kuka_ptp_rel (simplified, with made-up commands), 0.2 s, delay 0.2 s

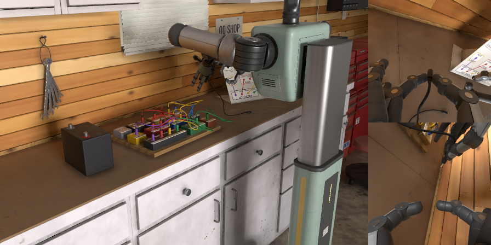R joints 103 74 -122 99 -16 22 87, 633 -311 190, 54 65 -54, 49 28 83, 20, tips 0 -20 128, 23 102 129, 0 18 130, -23 98 133. L joints 99 4 -104 83 -43 -16 -105, 650 -182 205, 50 -46 -73, -17 -88 44, 5, tips 0 13 144, 23 -78 145, 0 -10 146, -23 -77 145. Torso joints 831. Base. Camera -688 1306 658, 67 -66 -33, -71 -71 -2

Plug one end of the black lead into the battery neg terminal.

R: PTP_REL {A1 -0.30, A2 5.26, A3 -0.49, A4 3.90, A5 -1.55, A6 -6.35, A7 -18.65}
R: GRIP(20.5)
L: PTP_REL {A1 -0.27, A2 -0.99, A3 0.08, A4 0.25, A5 -0.34, A6 -0.95, A7 0.90}
L: GRIP(0.0)
